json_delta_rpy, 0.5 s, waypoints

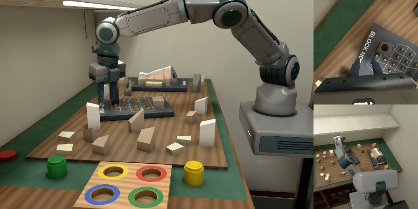R 659 209 70, 14 -15 -98, -65 -76 3, 34. Base. Camera 372 1103 334, 13 -95 -30, -99 -13 0

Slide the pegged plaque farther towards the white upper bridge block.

{"arm": {"position": {"x": 43.2, "y": -6.5, "z": -12.0}, "rotation": {"roll": 1.5, "pitch": 0.5, "yaw": 47.6}}, "base": {"forward": -0.5, "left": 0.0, "turn_left": -0.1}}
